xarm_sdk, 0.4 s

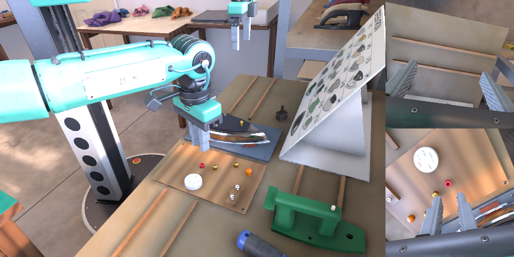R 428 -343 879, 0 0 -100, -73 68 0, 21. L 515 43 987, -1 0 -100, 33 94 0, 91. Base. Camera 527 -794 1254, -20 79 -58, 98 17 -11
right.set_servo_cartesian([427.8, -343.1, 878.7, 179.9, 0.0, -132.8])
right.set_gripper_position(161)
left.set_servo_cartesian([515.2, 43.1, 987.3, 180.0, -0.5, 160.8])
left.set_gripper_position(705)
base.move(0.0, 0.0, 0.0)

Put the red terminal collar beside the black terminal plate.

right.set_servo_cartesian([427.1, -347.1, 855.9, 180.0, 0.0, -132.3])
left.set_servo_cartesian([515.3, 43.3, 987.1, 180.0, -0.6, 160.8])
